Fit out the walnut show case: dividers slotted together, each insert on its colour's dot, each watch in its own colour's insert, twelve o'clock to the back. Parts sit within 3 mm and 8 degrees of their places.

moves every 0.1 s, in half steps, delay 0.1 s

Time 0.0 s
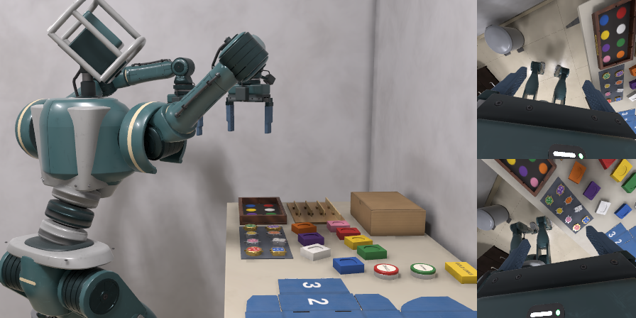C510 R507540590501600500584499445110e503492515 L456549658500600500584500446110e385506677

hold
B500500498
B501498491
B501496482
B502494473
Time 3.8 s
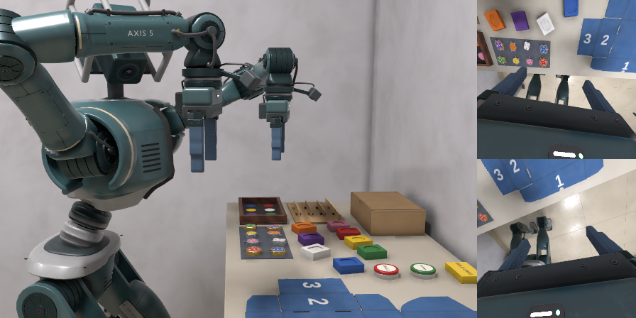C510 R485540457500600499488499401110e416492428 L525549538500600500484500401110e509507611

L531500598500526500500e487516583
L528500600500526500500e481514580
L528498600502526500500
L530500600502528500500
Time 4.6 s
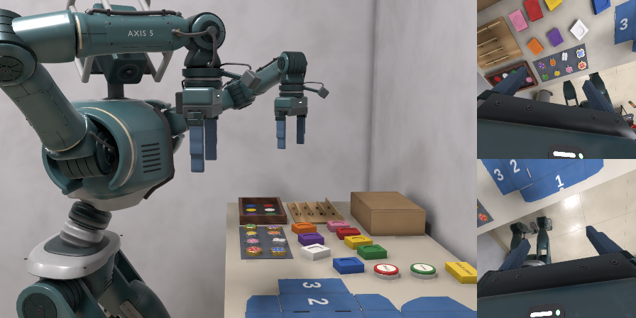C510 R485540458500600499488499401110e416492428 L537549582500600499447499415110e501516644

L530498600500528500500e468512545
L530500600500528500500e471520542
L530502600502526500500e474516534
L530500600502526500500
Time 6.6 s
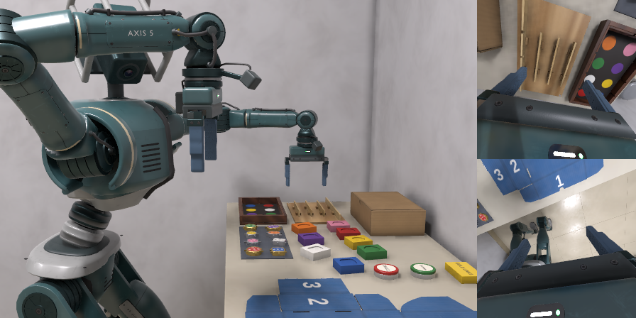C510 R485540458500600499488499401110e416492428 L556594649500600500400500497110e484537666

hold
hold
hold
L500480500500500500460
L506460501500502500460
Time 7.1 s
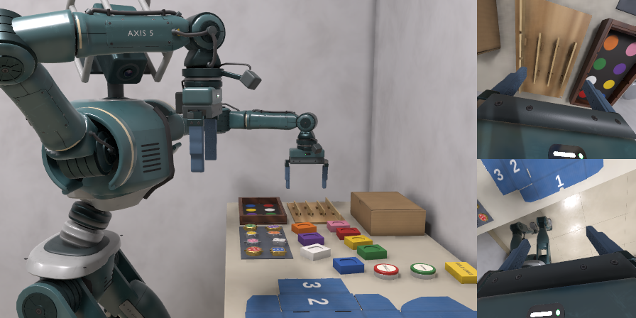C510 R485540458500600499488499401110e416492428 L556593649500600500400500497110e484537666

L538462500500502500460
L573478498500500500460e561482447
L588502496500500500460
L585518498500500498460
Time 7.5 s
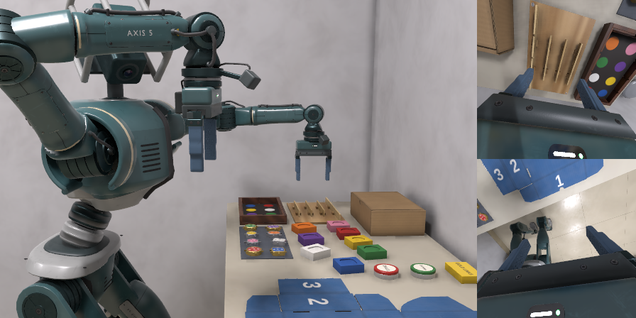C510 R485540458500600499488499401110e416493428 L567587649500600500400500498077e495534656

L563548498500500500460
L538572500500500500460
L520570501500500498463
L506552501
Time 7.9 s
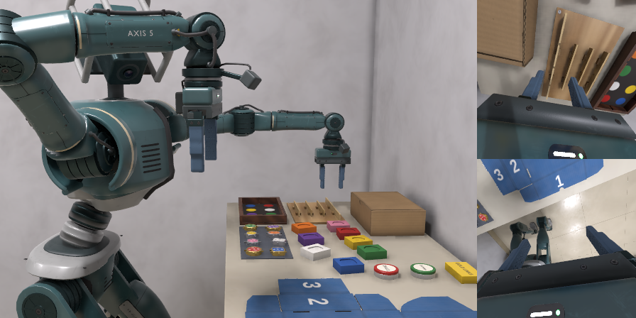C510 R485540457500600499488499401110e416492428 L579598649499600500400499498041e505541645

L500530500
hold
hold
hold
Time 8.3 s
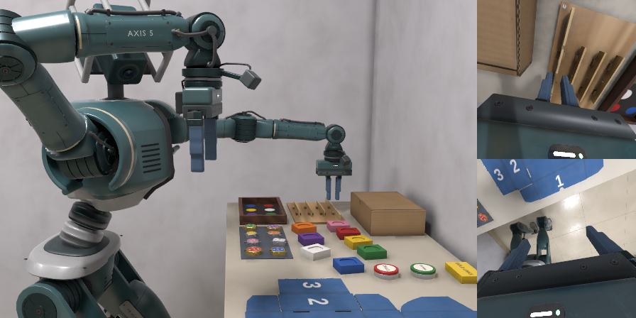C510 R485540457500600499488499401110e416492428 L579603649500600500400500498018e505542645

hold
L500510502
L499522504
L502532502
L502532500
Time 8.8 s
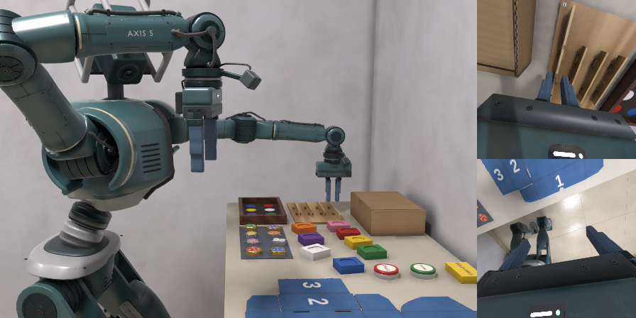C510 R485540457500600499488499401110e416492428 L579606649500600500400500498018e505543645

L500526500
L500518502
hold
hold
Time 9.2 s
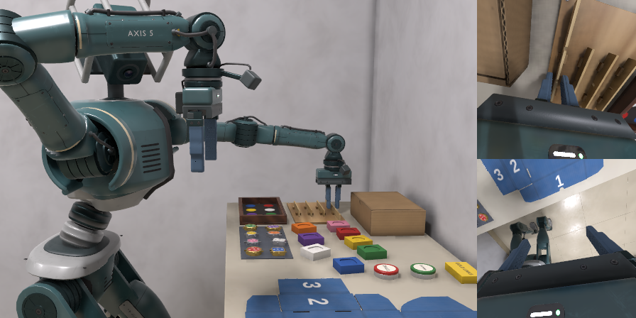C510 R485540458500600499488499401110e416492428 L579612650500600500400500498018e505546643

L500500498500500500483
hold
L500500500
hold
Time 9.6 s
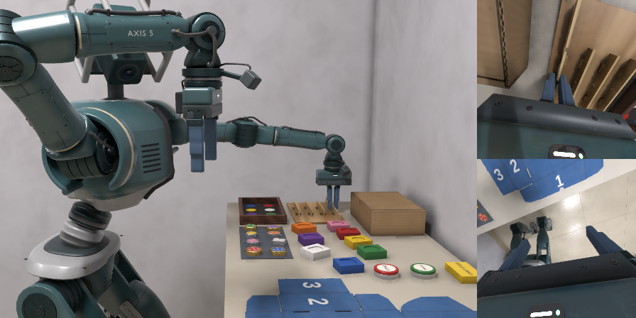C510 R485540457500600499488499401110e416492428 L579612649500600500400500498004e505547643

L500496500
L498476500
L494456501
L467456501e467468551
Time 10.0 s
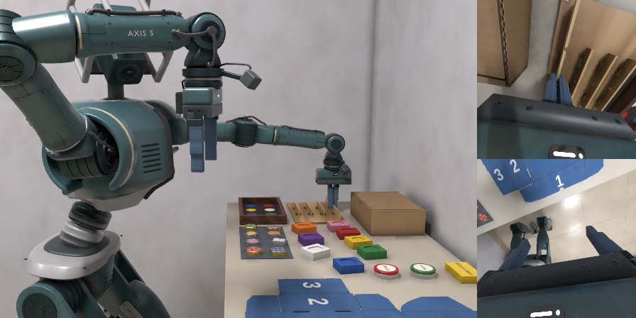C510 R485540458500600499488499401110e416492428 L579610649500600500400500498004e505545644

L439466500
L417478501
L403492498
L395498499
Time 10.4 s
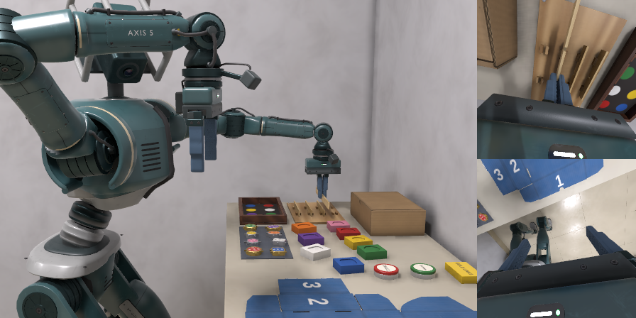C510 R485540458500600499488499401110e416492428 L565602649501600500400501498004e489540663

L393500499
L391500498
L393500499
L393502499
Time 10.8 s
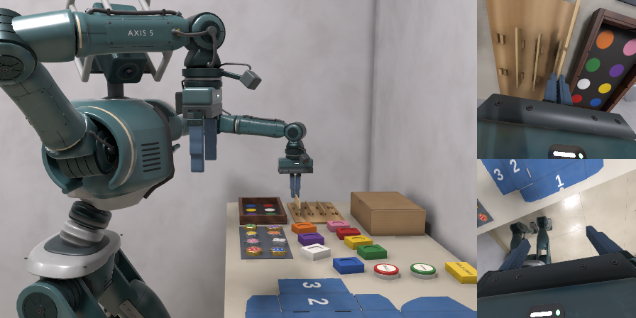C510 R485540458500600499488499401110e416492428 L542601649501600500400501498004e469540675

L397504499
L413508500
L441516499
L470518499
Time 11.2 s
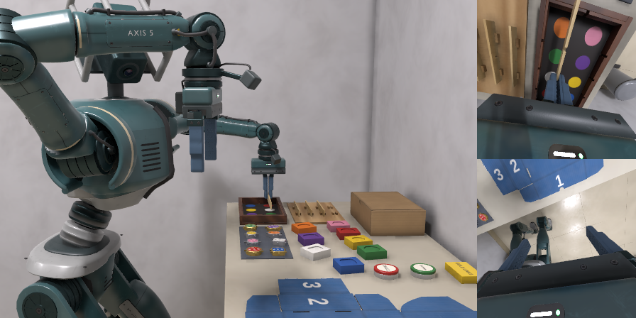C510 R485540458500600499488499401110e416492428 L522603648501600500400501498004e453540679

L488510500502502500500
hold
L500500500500500500500
hold
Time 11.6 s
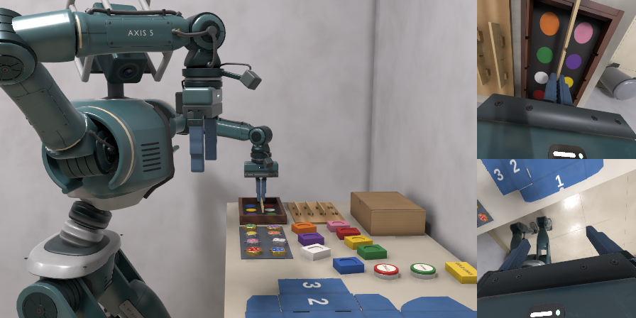C510 R485540457500600499488499401110e416492428 L519604648500600500400500499004e452540679

hold
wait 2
L498506502498500500500
L497510504494500501500
L498510502
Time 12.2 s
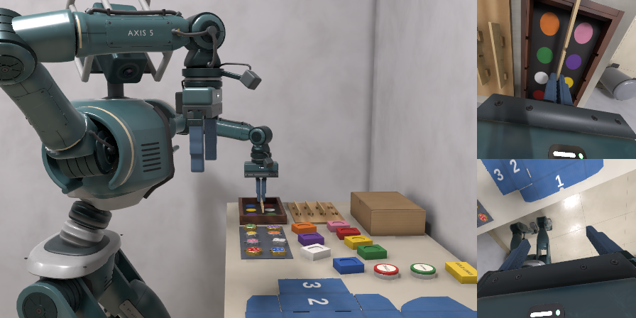C510 R485540457500600499488499401110e416492428 L519605648500600499400500499004e451540680

L500506500
L502504498
L504502499
L504502499
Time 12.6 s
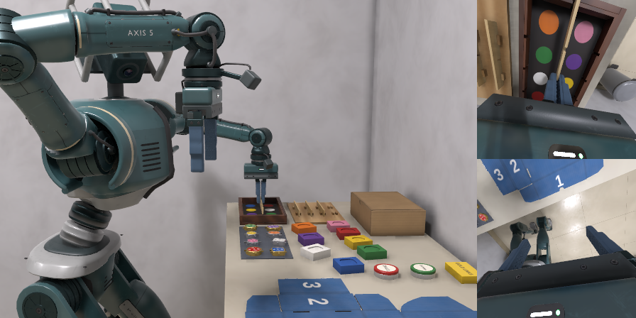C510 R485540457500600499488499401110e416492428 L519606649500600498400500498004e452540679

L504502499
L502502498
L498502498
L496502497
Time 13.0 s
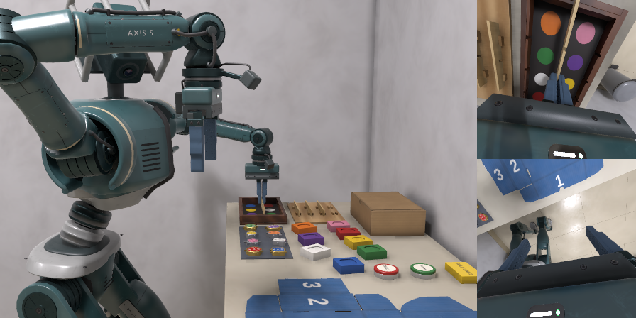C510 R485540457500600499488499401110e416492428 L520606649500600498400500498004e452540679

L496502499
L494502499
L494502499
L498502502
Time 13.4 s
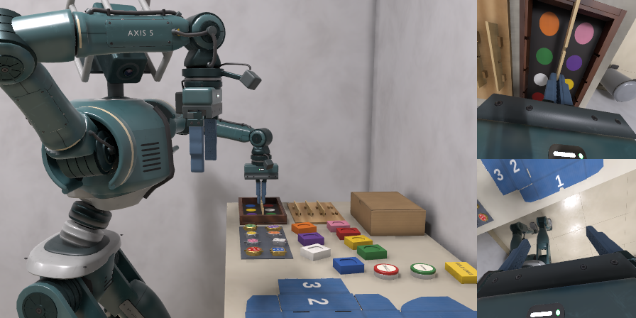C510 R485540457500600499488499401110e416492428 L519606648500600498400500498004e451540680

L500502502
L504502503
L506502501
L504502501
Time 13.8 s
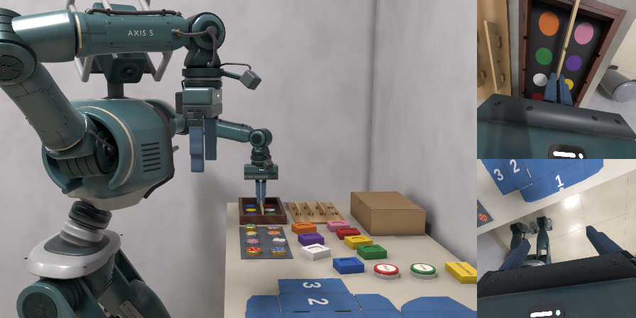C510 R485540457500600499488499401110e416492428 L519607648500600497400500498004e452540679

L502502500
L498502500
L496502499
L498502500
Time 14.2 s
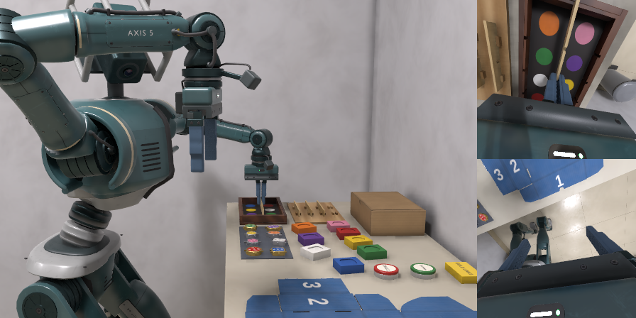C510 R485540458500600499488499401110e416492428 L519607648500600497400500499004e451540680

L502502500
hold
hold
hold
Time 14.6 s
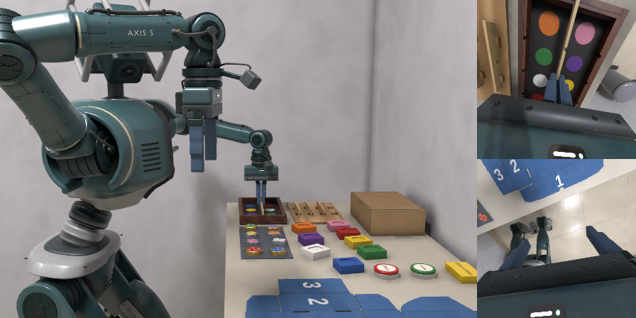C510 R485540457500600499488499401110e416492428 L519608648500600497400500499004e452540679

L500504500
L500510500
L500512500
L502510500
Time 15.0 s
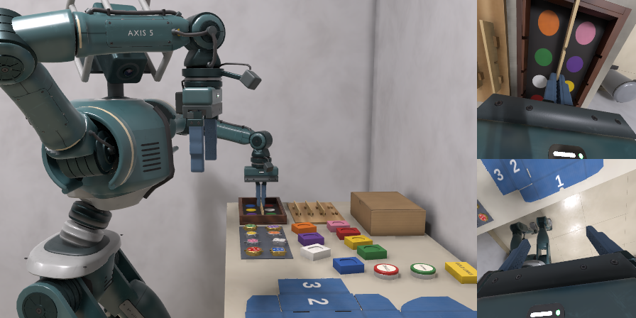C510 R485540458500600499488499401110e416492428 L519609648500600497400500499004e452540679

L500510500
L500510500
L500510500
L500508500
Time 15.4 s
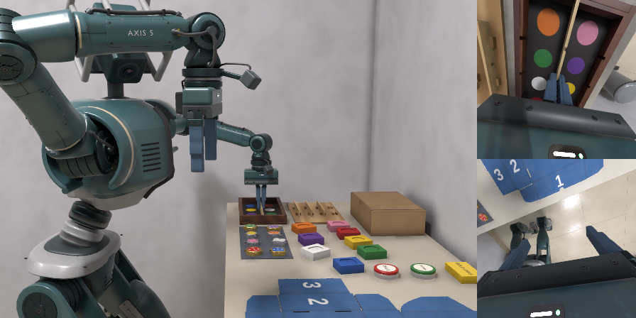C510 R485540457500600499488499401110e416492428 L519611648500600498400500499004e452540679

hold
hold
L500500500500500500511
hold
hold
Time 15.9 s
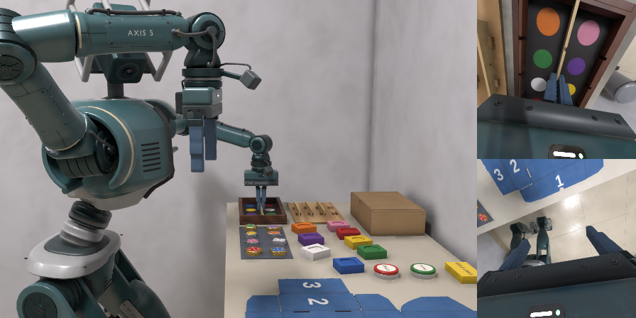C510 R485540457500600499488499401110e416492428 L519612648500600498400500499007e453540679

hold
L500496500500500500503
L502480500
L506464499
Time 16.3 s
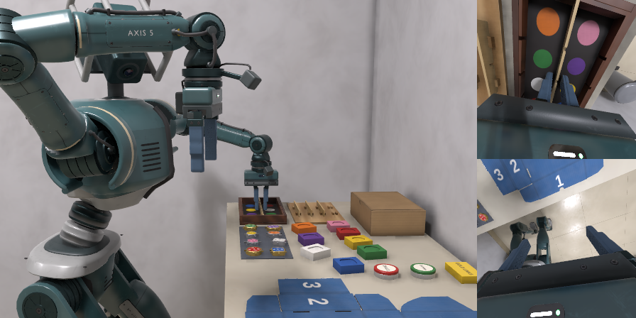C510 R485540457500600499488499401110e416492428 L519611648500600498400500499018e453540679

L531456495
L558460491502500500500
L579474487
Re500500502 L590490484502500500500e583494473
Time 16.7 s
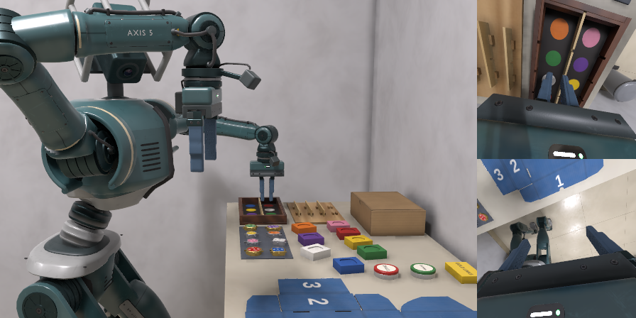C510 R485540457500600499488499401110e416492428 L528602647500600498400500498018e462540677

L590498484
L581500487502500498500
L556508491
L533512495
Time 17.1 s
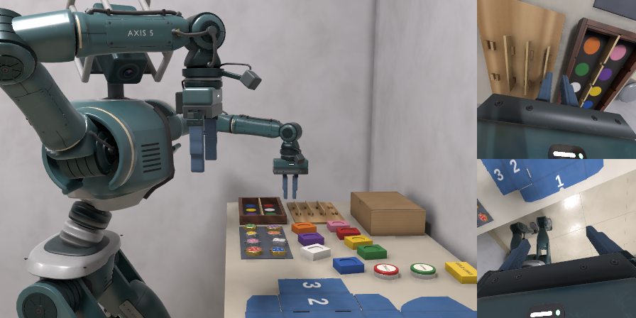C510 R485540457500600499488499401110e416492428 L546602644500600499400500499018e478540670

L514508498
hold
hold
hold
L500500500502500500500
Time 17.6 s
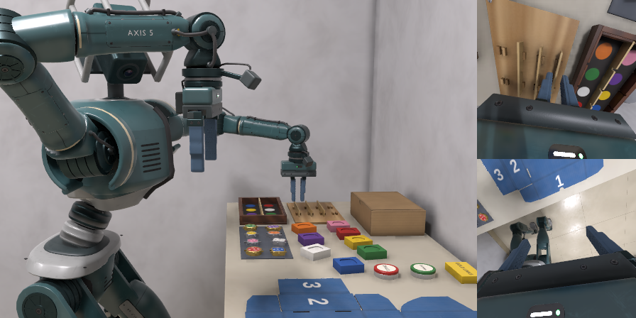C510 R485540457500600499488499401110e416492428 L549603644500600499400500499018e479540669

hold
L500500500
hold
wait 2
L500512502
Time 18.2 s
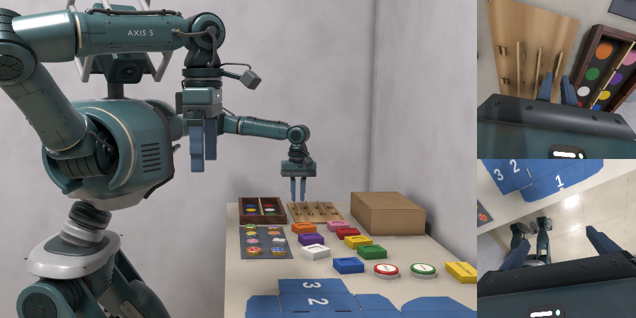C510 R485540458500600499488499401110e416492428 L549603644500600500400500499018e480540669

L500524502
L500530502
L500530500
L500526500
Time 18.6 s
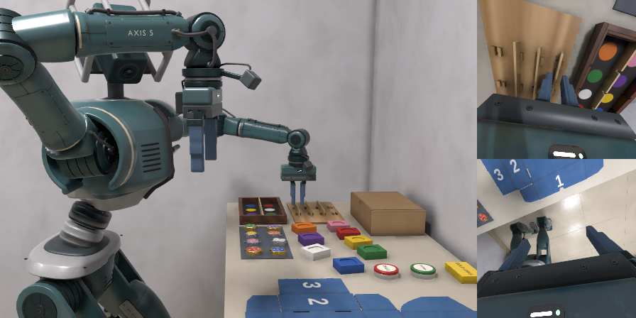C510 R485540458500600499488499401110e416492428 L549608644500600500400500499018e480542669

L500518500498500500483
hold
hold
L500500500
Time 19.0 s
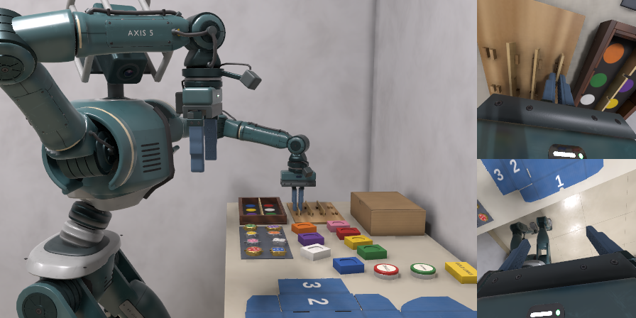C510 R485540458500600499488499401110e416492428 L549611644500600500400500499004e480542669

hold
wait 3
L500496500
L498482500500508500500
L494466501500520500500
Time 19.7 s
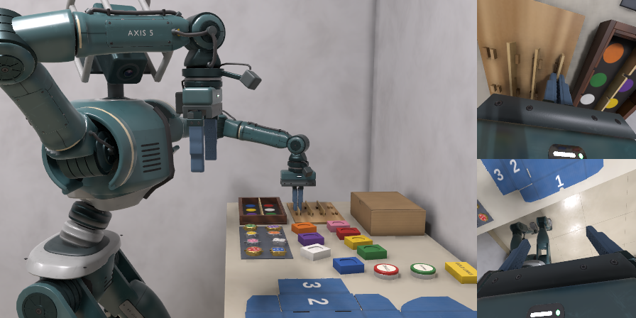C510 R485540458500600499488499401110e416492428 L549610644500600500400500500004e480542669

L475460504500544500500
L459466505500564500500
L446482507500572500500
L442492507500574500500
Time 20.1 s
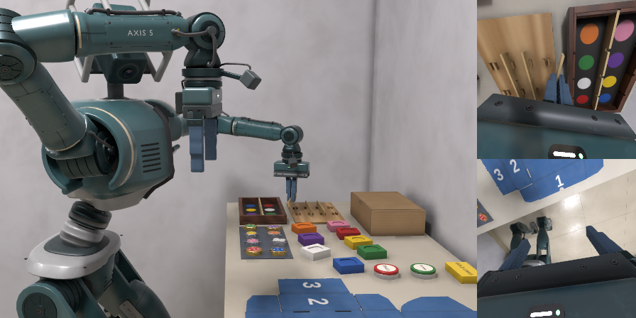C510 R485540457500600499488499401110e416492428 L543603645500600500406500535003e475541672

L440496508500574500500
L438500508500574500500
L438502508500574500500
L440500506500574500500
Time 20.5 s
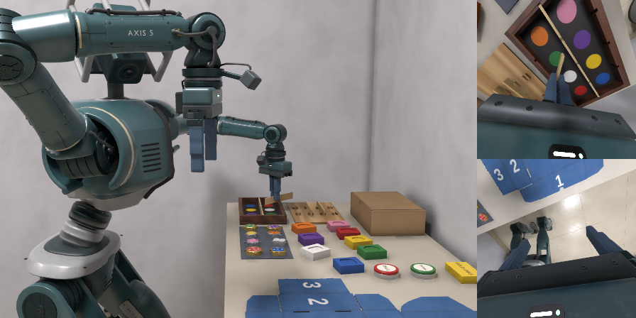C510 R485540458500600499488499401110e416492428 L529603647500600500440500580003e463540677

L442500507500572500500
L444500507500568502500
L459504505500552502500
L473508504500532500500
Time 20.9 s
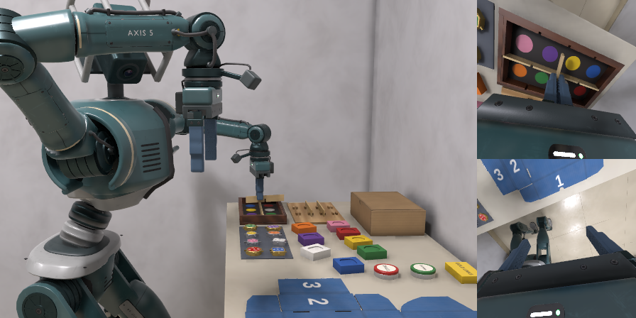C510 R485540458500600499488499401110e416492428 L516603648500600500492500600003e449540680

L488508502500516500500
hold
hold
hold
hold
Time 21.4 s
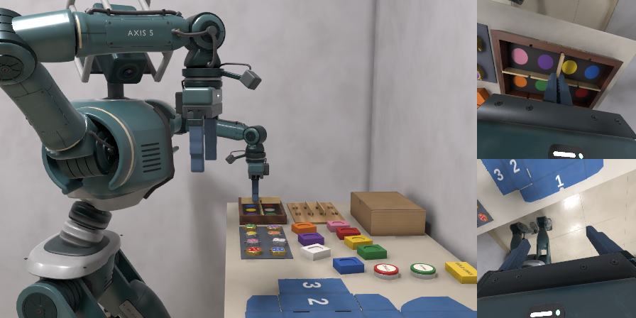C510 R485540458500600499488499401110e416492428 L514604648500600500499500600003e447540680

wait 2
L502506502
L502512502500498500500
hold
L500504500
L500502498
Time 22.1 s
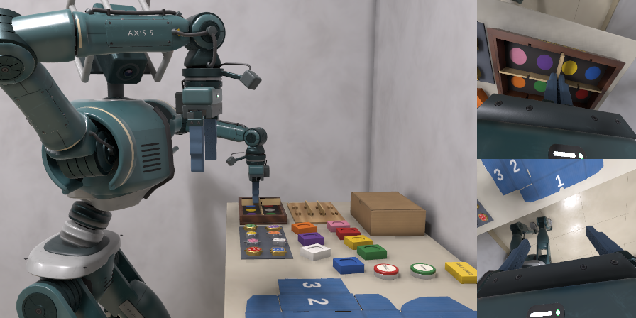C510 R485540458500600499488499401110e416492428 L515606649500600500498500600003e448540680

L501502496
L499502494
hold
hold
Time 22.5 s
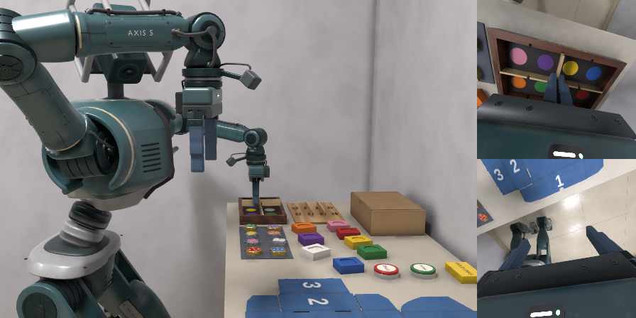C510 R485540458500600499488499401110e416492428 L515606648500600500498500600003e448540680

L496500497
L496500499
L498500502
L499500504
